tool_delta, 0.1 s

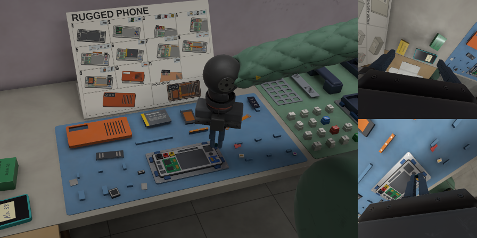R 125 689 746, 4 100 1, 98 -3 -17, 8. L -490 509 590, 0 100 0, 88 0 47, 110. Camera 1506, 3 64 77, 100 -4 0

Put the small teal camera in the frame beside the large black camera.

R474443498499501477499 L500500500500500500500
